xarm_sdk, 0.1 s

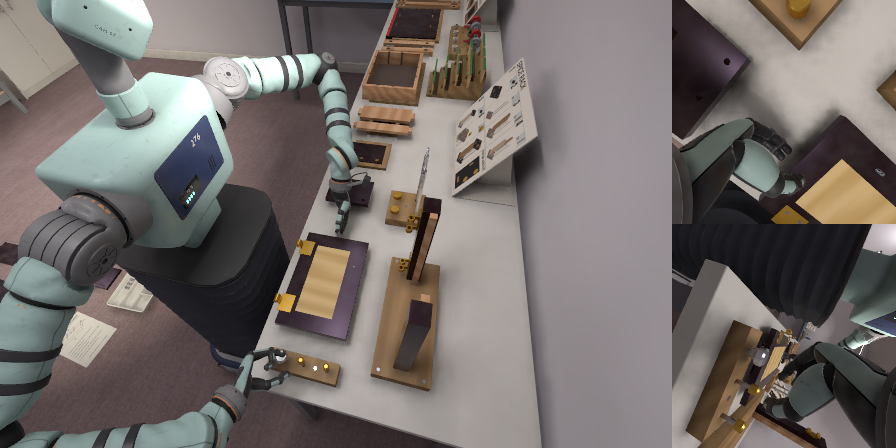R 323 -267 95, 71 49 -50, -56 83 0, 17, tips 13 18 104, 13 59 105, 5 36 62. L 342 128 55, 0 -89 -46, 1 -46 89, 29, tips 13 -18 104, 18 -59 105, 4 -60 105. Base. Camera 516 -396 795, -20 58 -79, 96 26 -6
right.set_servo_cartesian([323.2, -266.7, 94.5, -180.0, 60.0, -145.6])
right.set_gripper_position(178)
right.move_thumb(13.0, 18.1, 104.0)
right.move_index(13.2, 58.6, 105.1)
right.move_middle(5.0, 36.5, 61.9)
left.set_servo_cartesian([341.8, 127.6, 55.0, 117.3, 0.5, 0.1])
left.set_gripper_position(309)
left.move_thumb(12.9, -17.8, 104.3)
left.move_index(17.7, -59.2, 105.3)
left.move_middle(3.6, -60.2, 105.0)
base.move(0.0, 0.0, 0.0)

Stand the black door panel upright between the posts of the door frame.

right.set_servo_cartesian([323.2, -266.2, 94.5, -180.5, 59.8, -146.1])
right.set_gripper_position(102)
right.move_thumb(12.9, 21.9, 103.6)
right.move_index(13.2, 54.7, 104.6)
right.move_middle(5.0, 37.0, 61.4)
left.set_servo_cartesian([341.6, 125.6, 43.2, 117.6, 0.4, 0.5])
left.set_gripper_position(317)
left.move_thumb(12.9, -18.6, 104.1)
left.move_index(17.7, -59.9, 105.6)
left.move_middle(3.6, -60.5, 105.3)
base.move(0.1, 0.1, 0.0)
